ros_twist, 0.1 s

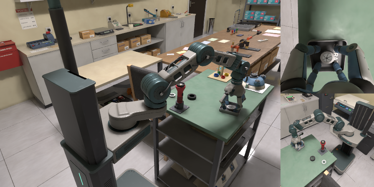R 637 -329 25, 0 0 -100, 62 78 0, 64, tips 0 -41 158, 41 0 157, 0 42 157, -42 0 158. Base. Camera -414 -586 690, 62 60 -49, 67 -74 -6

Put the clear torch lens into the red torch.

twist: {linear: {x: 0.000, y: 0.010, z: 0.106}, angular: {x: 0.00, y: 0.00, z: 0.00}}
gripper: {position: 0.064}
thumb: {thumb_x: 0.000, thumb_y: 0.000, thumb_z: 0.000}
index: {index_x: 0.000, index_y: 0.000, index_z: 0.000}
middle: {middle_x: 0.000, middle_y: 0.000, middle_z: 0.000}
ring: {ring_x: 0.000, ring_y: 0.000, ring_z: 0.000}
cmd_vel: {linear: {x: 0.000, y: 0.000}, angular: {z: 0.00}}
